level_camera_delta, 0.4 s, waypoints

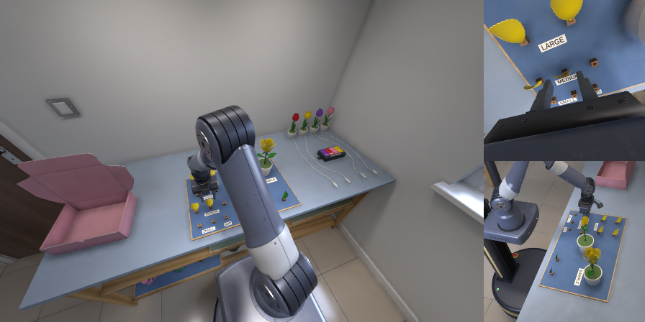R -159 666 421, 4 100 -7, 97 -2 25, 45. Base. Camera 751, 0 70 71, 100 0 0

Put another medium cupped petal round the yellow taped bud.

R500518498500493502500
